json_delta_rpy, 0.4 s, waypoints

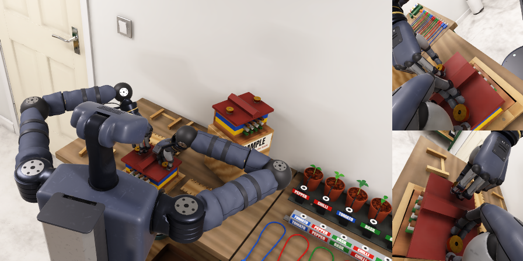R 427 -52 110, 0 -1 -100, 65 76 -1, 28, tips 14 25 124, 23 69 125, 6 68 125, -10 40 58, -22 40 54. L 478 76 111, 0 1 -100, 48 88 1, 30, tips 15 -24 124, 24 -69 125, 7 -69 125, -10 -41 60, -22 -40 54. Base. Camera -672 -394 1153, 78 17 -61, 26 -96 7

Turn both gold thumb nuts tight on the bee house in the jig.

{"right": {"position": {"x": 1.3, "y": 0.1, "z": 0.6}, "rotation": {"roll": 0.6, "pitch": 0.1, "yaw": 40.7}, "grip": 0.32, "thumb": {"thumb_x": 0.5, "thumb_y": -0.5, "thumb_z": 0.4}, "index": {"index_x": 0.0, "index_y": -0.1, "index_z": 0.0}, "middle": {"middle_x": 0.0, "middle_y": 1.0, "middle_z": 0.0}, "ring": {"ring_x": 0.0, "ring_y": -0.7, "ring_z": 5.7}, "little": {"little_x": 1.1, "little_y": -2.2, "little_z": 3.7}}, "left": {"position": {"x": 0.2, "y": -0.4, "z": 0.0}, "rotation": {"roll": -0.5, "pitch": -0.3, "yaw": 41.3}, "grip": 0.32, "thumb": {"thumb_x": 0.2, "thumb_y": -0.6, "thumb_z": 0.0}, "index": {"index_x": 0.0, "index_y": 0.3, "index_z": 0.0}, "middle": {"middle_x": 0.0, "middle_y": -0.3, "middle_z": 0.0}, "ring": {"ring_x": 0.0, "ring_y": -0.3, "ring_z": 3.2}, "little": {"little_x": 0.6, "little_y": 1.0, "little_z": 4.6}}}
